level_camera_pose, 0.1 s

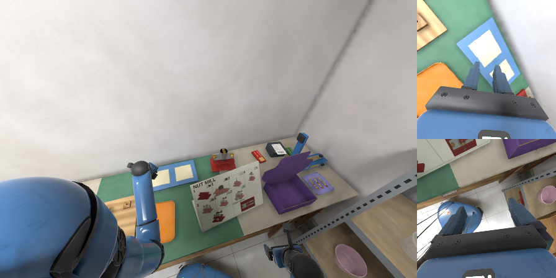R 294 726 124, 13 91 39, 98 -17 8, 94. L -332 712 468, -14 88 46, 50 -33 80, 32. Base. Camera 1764, 0 67 74, 100 0 0
R574681281513591539598483508094 L417678367486588546550467580032 B500500500

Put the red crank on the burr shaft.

B473535515
